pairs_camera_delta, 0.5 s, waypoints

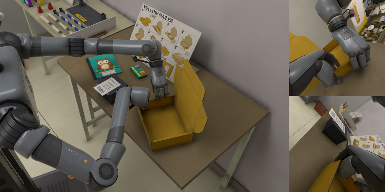R -11 50 1306, 30 57 76, -38 -66 65, 6, tips 17 37 123, 25 61 125, 6 59 125, -13 57 121. L 58 -10 1299, 2 70 71, -29 -68 68, 30, tips 16 -23 124, 26 -71 125, 6 -68 123, -15 -71 121. Base. Camera 1833, 0 -69 -72

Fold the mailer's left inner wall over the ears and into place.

R: position x=+1 y=+0 z=+1 rotation rx=-0.1 ry=-0.1 rz=+0.2 grip=+7 thumb thumb_x=+0 thumb_y=-3 thumb_z=+0 index index_x=+0 index_y=+2 index_z=+0 middle middle_x=+0 middle_y=+3 middle_z=+0 ring ring_x=+0 ring_y=+3 ring_z=+0 | L: position x=-1 y=+10 z=+15 rotation rx=+0.7 ry=-0.9 rz=+0.6 grip=+4 thumb thumb_x=+0 thumb_y=+0 thumb_z=+0 index index_x=+0 index_y=+1 index_z=+0 middle middle_x=+0 middle_y=-9 middle_z=+6 ring ring_x=+0 ring_y=+0 ring_z=+0 | base forward=+0 left=+0 turn_left=+0.0
